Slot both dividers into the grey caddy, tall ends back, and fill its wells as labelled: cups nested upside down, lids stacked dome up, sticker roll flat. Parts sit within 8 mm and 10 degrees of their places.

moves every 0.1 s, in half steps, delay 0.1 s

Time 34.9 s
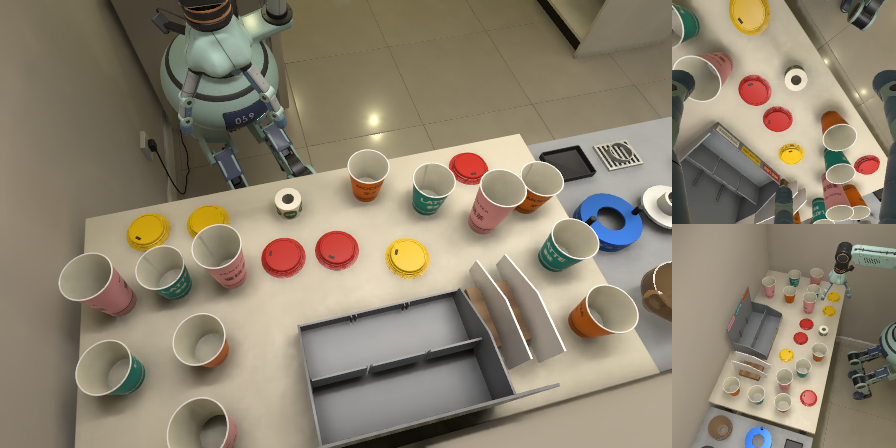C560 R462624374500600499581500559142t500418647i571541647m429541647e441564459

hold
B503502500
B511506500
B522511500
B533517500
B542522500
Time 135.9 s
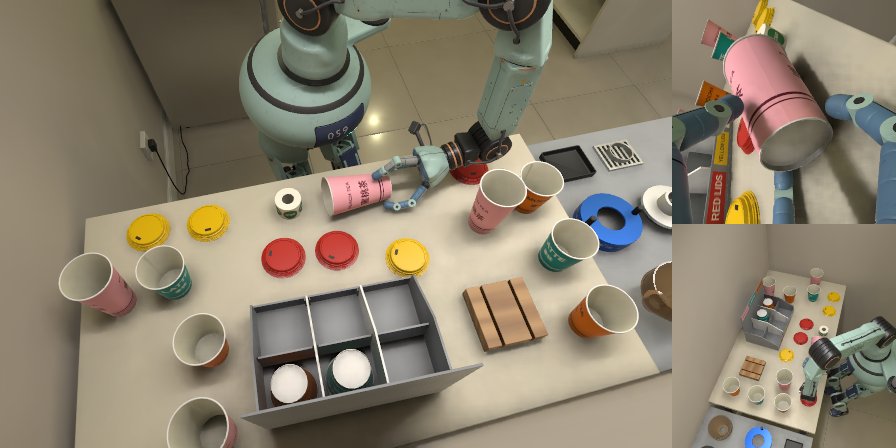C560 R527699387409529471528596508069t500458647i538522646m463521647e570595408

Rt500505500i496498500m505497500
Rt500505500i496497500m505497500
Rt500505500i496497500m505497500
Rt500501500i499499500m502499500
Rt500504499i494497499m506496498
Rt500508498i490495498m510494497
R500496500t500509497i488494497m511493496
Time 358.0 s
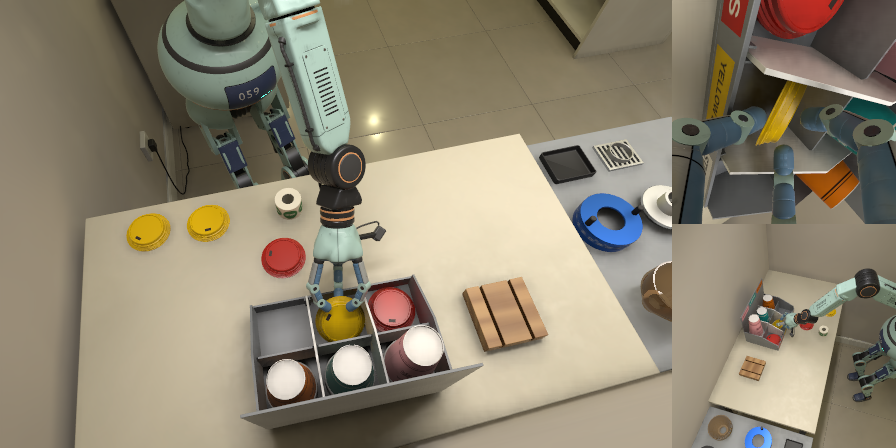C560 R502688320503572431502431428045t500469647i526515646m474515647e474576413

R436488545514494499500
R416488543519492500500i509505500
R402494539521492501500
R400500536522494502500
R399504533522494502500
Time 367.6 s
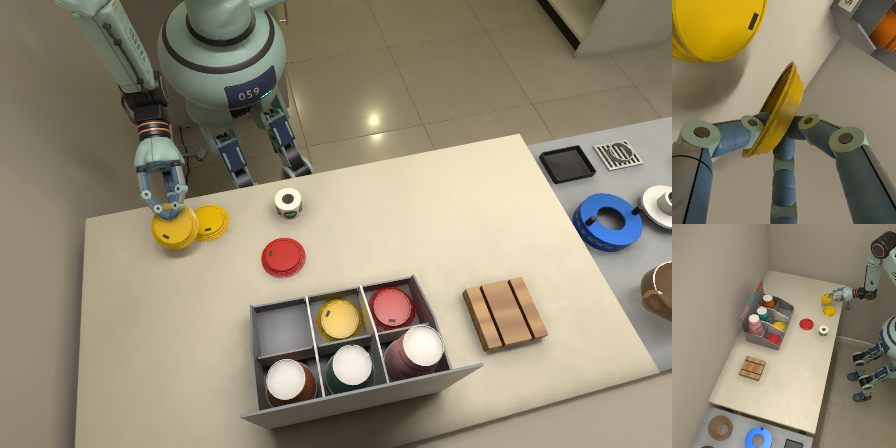C560 R424684357520545413513411456003t500484645i506503646m495503646e423568409

R602478458507502504500
R602480458507502504500
R604480459506502501500
R602480461506502501500
R604480462505502503500
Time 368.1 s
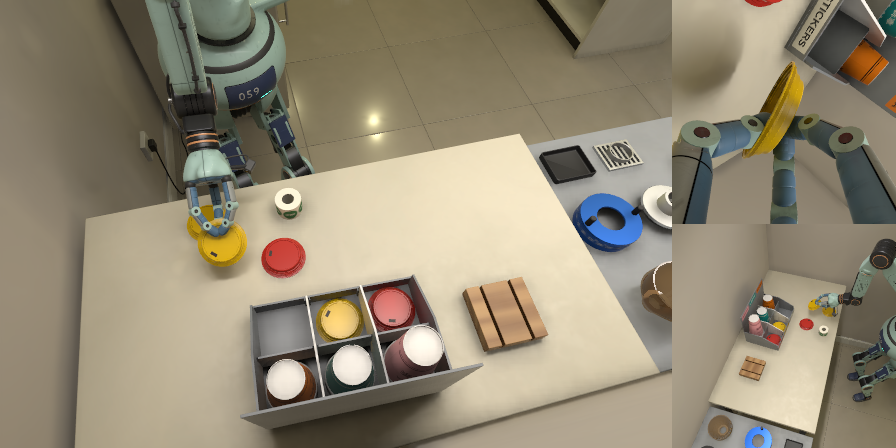C560 R451678345517551416514414451003t500484645i506503646m495503646e447560416

R604480462506502501500
R605480460506502501500
R604480459507502500500
R604484459507500500500
R601490460507500500500
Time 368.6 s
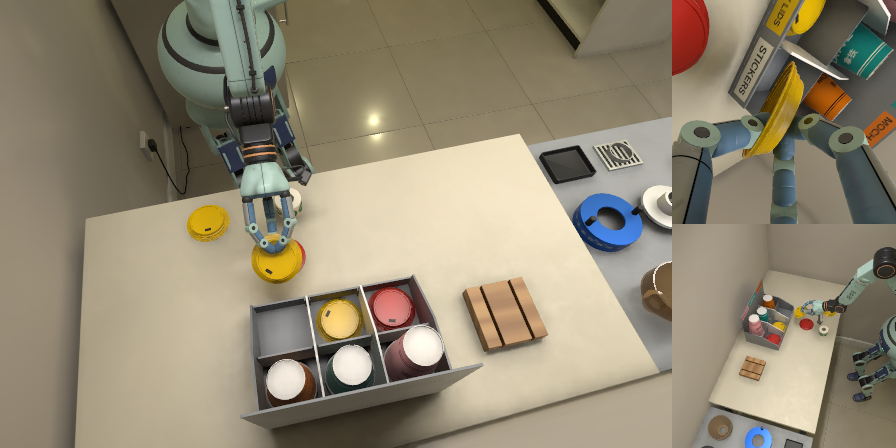C560 R480673334515556419514417445003t500484645i506503646m495503646e461560421

R596494460508500498500
R577498465
R554502472504498498500
R528500484
hold
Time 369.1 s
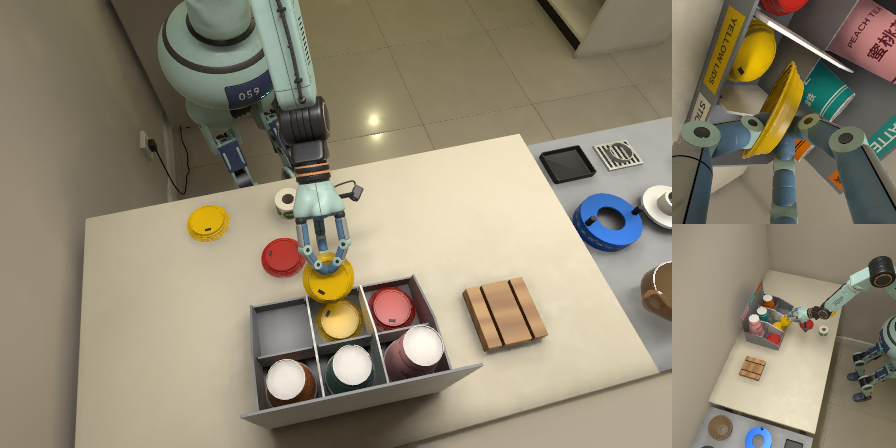C560 R500673325516560422513420441003t500484645i506503646m495503646e468564420

hold
hold
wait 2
R498500499
hold
R498500499
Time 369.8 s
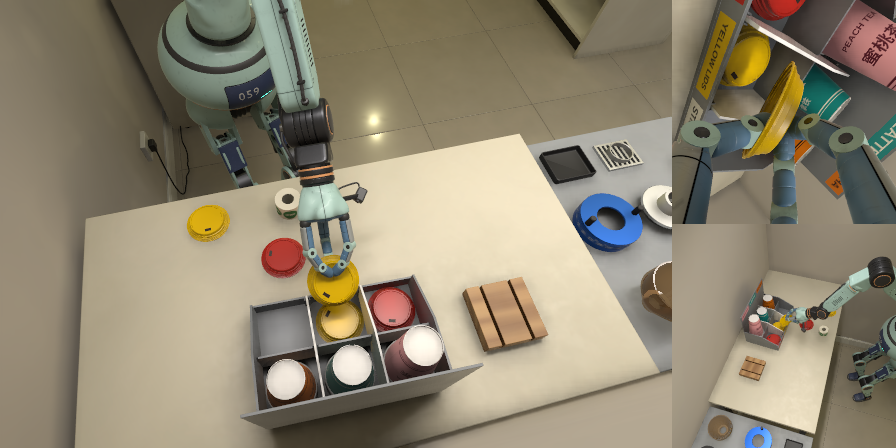C560 R500672325517560422513420441003t500484645i506503646m495503646e468564420

hold
hold
hold
R505512484504500500500
R508524467508500502500
R510534460
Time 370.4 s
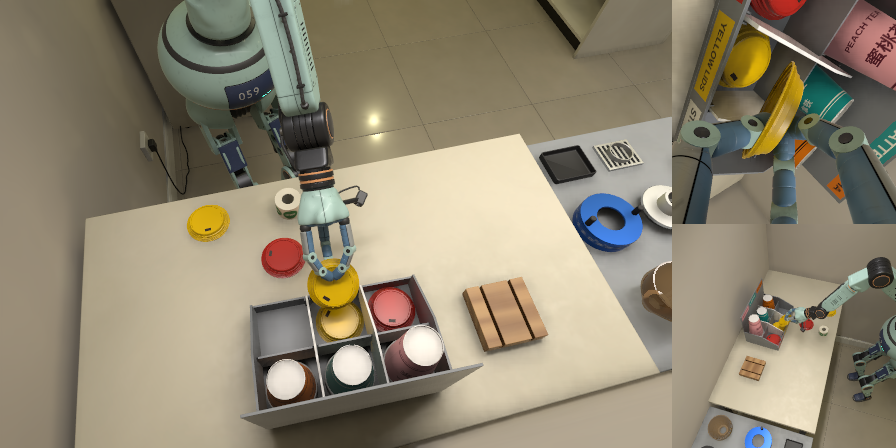C560 R501675321516562424513422439003t500484645i506503646m495503646e468567417

R511540458504500500500
R510542460
R507538465
R506532471
R506524478t500505498i491495495m510494494
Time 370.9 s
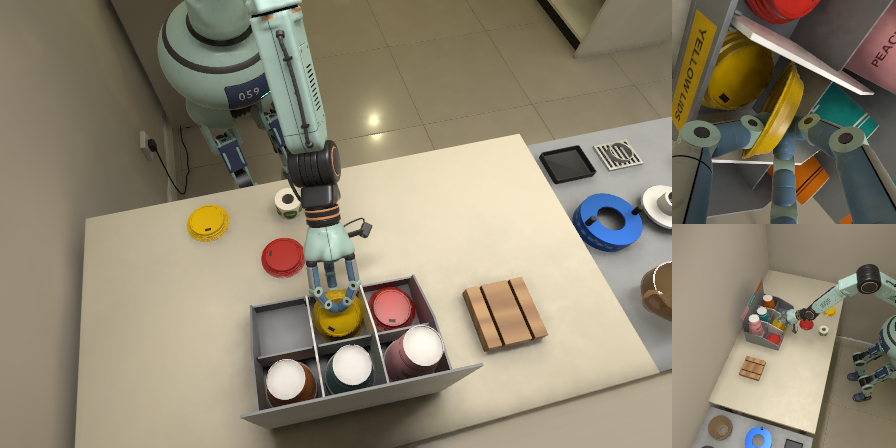C560 R503685311516564425513423437003t500484645i506503646m495503646e471578410

R503514488t500502499i497498498m503498498
R500504496t500499500i501500500m499501500
Rt500497500i503502500m497502500
Rt500495500i504502500m496502500
Rt500488501i512507500m487507500
